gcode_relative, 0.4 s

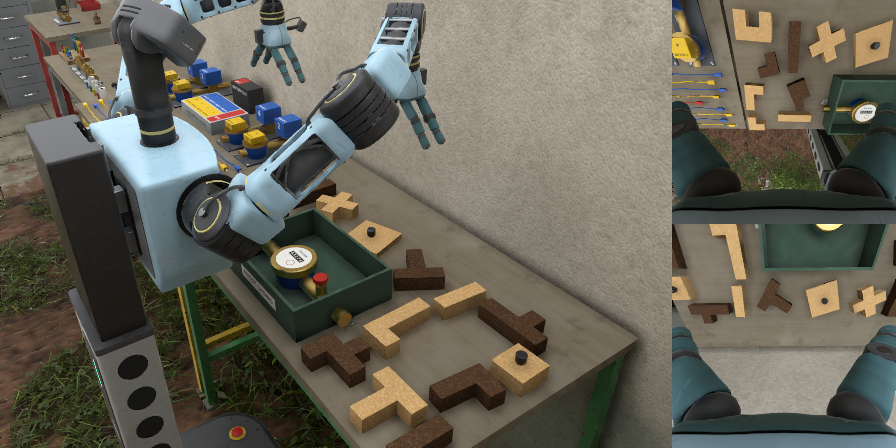R 504 -129 1158, 0 0 -100, 0 100 0, 112, tips 19 -94 113, 19 94 113, -19 94 113, -19 -94 113. L 466 328 1164, 0 0 -100, 0 -100 0, 112, tips 19 93 114, 19 -94 113, -19 -94 113, -19 94 113. Base. Camera -221 -1021 1660, 45 72 -53, 84 -55 -3

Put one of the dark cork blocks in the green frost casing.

T1 G91 G1 X-8.0 Y-10.9 Z-7.7 A-0.1 B0.2 C5.0 S111.7
T1 M100 (thumb) 0.0 7.1 5.1
T1 M100 (index) 0.0 -6.5 4.8
T1 M100 (middle) 0.0 -6.5 4.8
T1 M100 (ring) 0.0 6.5 4.8
T2 G91 G1 X-0.1 Y0.4 Z-0.1
